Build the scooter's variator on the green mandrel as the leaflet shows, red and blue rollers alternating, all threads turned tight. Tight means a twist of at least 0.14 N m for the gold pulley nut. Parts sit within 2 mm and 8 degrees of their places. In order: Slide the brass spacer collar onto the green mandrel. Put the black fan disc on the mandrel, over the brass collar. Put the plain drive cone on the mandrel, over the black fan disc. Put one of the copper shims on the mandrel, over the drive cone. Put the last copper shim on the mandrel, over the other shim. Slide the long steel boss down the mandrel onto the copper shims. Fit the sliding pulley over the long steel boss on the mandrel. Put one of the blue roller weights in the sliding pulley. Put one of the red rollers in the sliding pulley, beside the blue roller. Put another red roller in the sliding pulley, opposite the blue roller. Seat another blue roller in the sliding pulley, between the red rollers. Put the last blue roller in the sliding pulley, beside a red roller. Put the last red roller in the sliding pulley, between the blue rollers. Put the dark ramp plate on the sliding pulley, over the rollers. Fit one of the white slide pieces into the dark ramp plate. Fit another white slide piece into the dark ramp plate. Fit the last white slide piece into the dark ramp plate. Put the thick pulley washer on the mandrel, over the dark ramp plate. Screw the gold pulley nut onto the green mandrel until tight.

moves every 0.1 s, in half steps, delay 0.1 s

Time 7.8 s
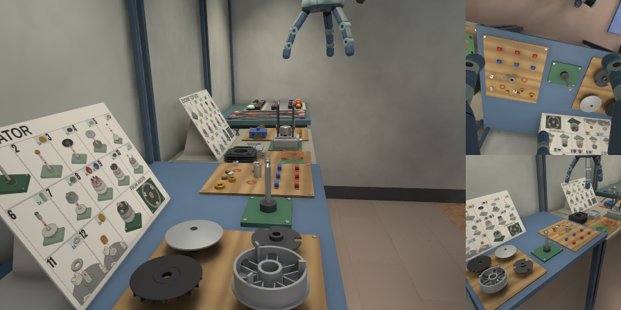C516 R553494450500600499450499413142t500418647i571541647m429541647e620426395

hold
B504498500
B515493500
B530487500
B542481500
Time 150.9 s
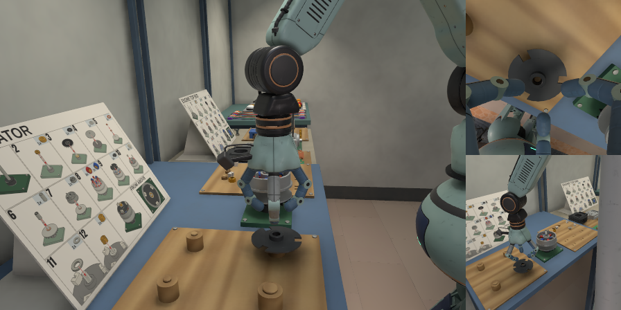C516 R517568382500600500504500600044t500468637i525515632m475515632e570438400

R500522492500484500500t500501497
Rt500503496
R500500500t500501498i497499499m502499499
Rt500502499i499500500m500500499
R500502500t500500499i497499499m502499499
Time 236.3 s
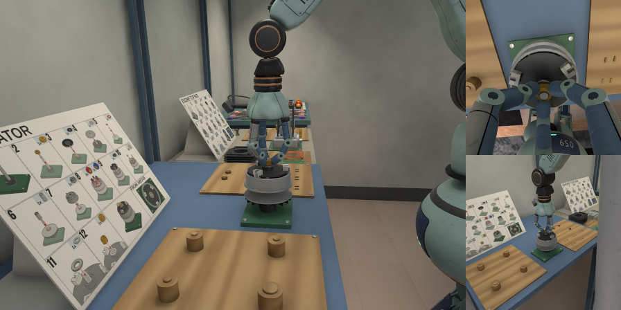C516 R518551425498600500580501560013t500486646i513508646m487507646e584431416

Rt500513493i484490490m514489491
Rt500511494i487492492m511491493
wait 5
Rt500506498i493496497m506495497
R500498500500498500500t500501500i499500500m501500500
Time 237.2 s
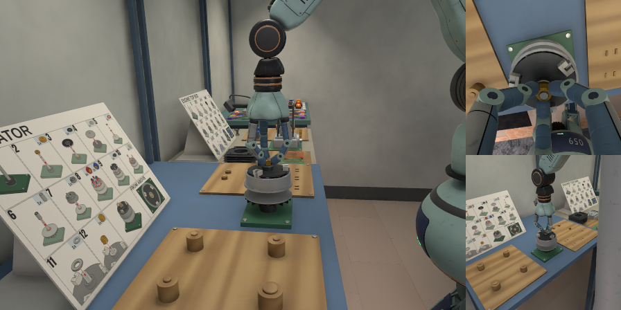C516 R518551425499600501581501559015t500485646i514508646m487507646e583431416

Rt500498500i502501500m498501500
R500498500500492500500t500496499i503502499m497502499
R500498500500456500500t500496499i504502499m496502499
R500500500501416499500
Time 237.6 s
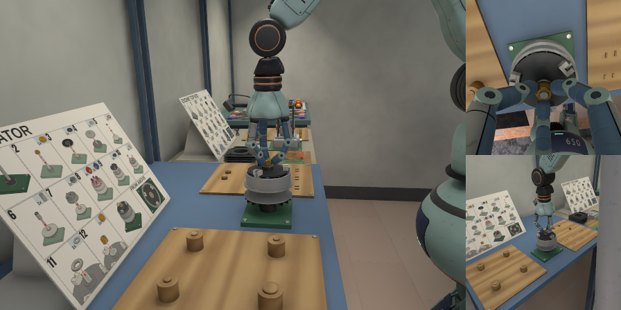C516 R518550425498600500571501570021t500482646i517510646m484509645e584431416

R500502500503398500500t500497501m498501501
R500500500501394499500i501501501m499501501
R500500500501396499500m499501501
R500500500501394499500t500499500
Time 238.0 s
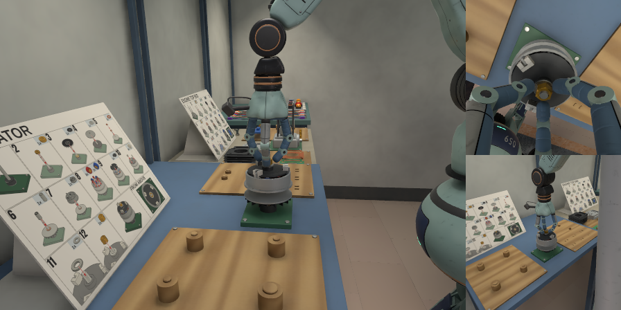C516 R518550425498600501501499600027t500479647i519511646m482511646e584431416

R500500500501394499500
R500500500501396499500
R500500500501394499500
R500500500501394499500
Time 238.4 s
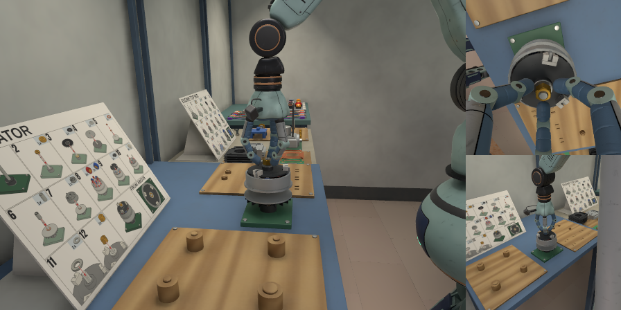C516 R518550425499600501429499571027t500478647i519511647m482511646e584431416

R500500500501394499500
R500500500501394499500
R500500500501396499500
R500500500503394500500
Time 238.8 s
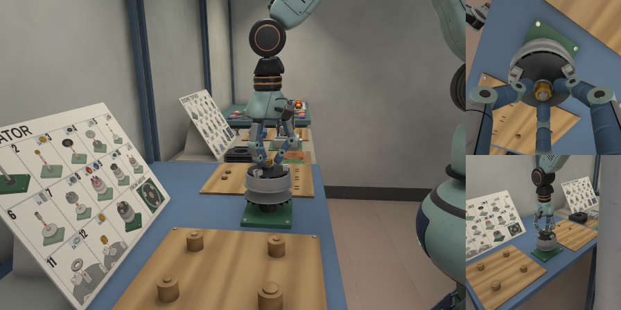C516 R518550425499600501401499488027t500478647i519511647m482511646e584431416

R500500500503394500500
R500500500501396499500
R500500500501394499500
R500500500501394499500
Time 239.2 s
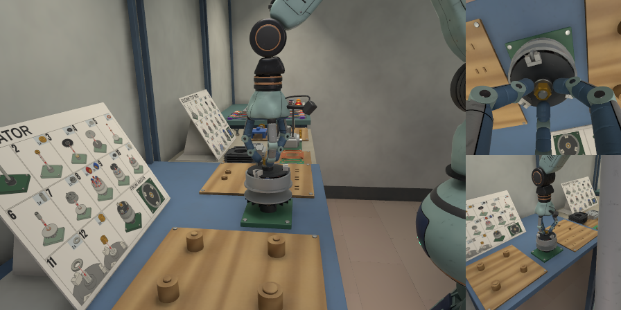C516 R518550425498600500432499427027t500478647i519511647m482511646e584431416

R500500500501394499500
R500500500501396499500
R500500500503394500500
R500500500503396500500
